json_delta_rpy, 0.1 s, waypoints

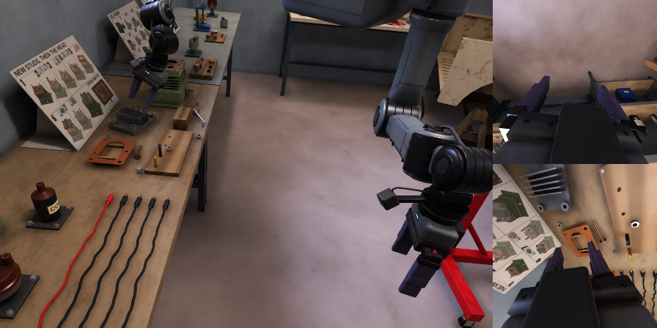R 327 -471 174, 32 -27 -91, -36 85 -38, 49. L 361 441 193, 12 -4 -99, 87 48 9, 94. Base. Camera 881 488 673, -63 -54 -57, -69 72 8

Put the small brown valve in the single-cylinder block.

{"right": {"position": {"x": 29.8, "y": 29.8, "z": -30.2}, "rotation": {"roll": 3.9, "pitch": 7.8, "yaw": 12.5}}, "left": {"position": {"x": 0.1, "y": 0.0, "z": 0.0}, "rotation": {"roll": -0.1, "pitch": 0.0, "yaw": 0.0}}, "base": {"forward": -0.1, "left": 0.5, "turn_left": 0.0}}
